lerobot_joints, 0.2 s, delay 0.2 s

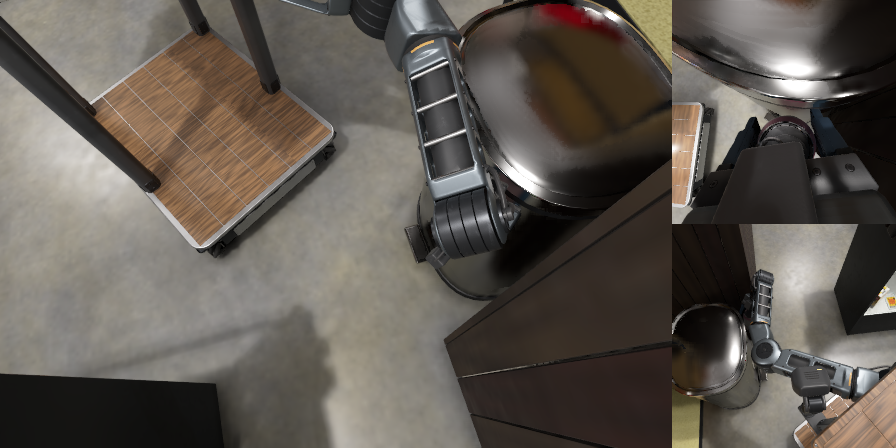R joints -38 77 91 76 128 114 46, 917 159 593, -12 60 -79, 98 19 0, 72. Torso joints 11. Camera 993 -180 1217, -34 20 -92, 69 71 -10
{"j1.pos": -38.4, "j2.pos": 77.3, "j3.pos": 90.6, "j4.pos": 76.0, "j5.pos": 128.4, "j6.pos": 114.2, "j7.pos": 45.7, "grip.pos": 77, "t1.pos": 10.9}

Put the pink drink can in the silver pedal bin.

{"j1.pos": -38.9, "j2.pos": 76.9, "j3.pos": 89.2, "j4.pos": 76.1, "j5.pos": 129.9, "j6.pos": 115.0, "j7.pos": 47.0, "grip.pos": 73, "t1.pos": 12.0}
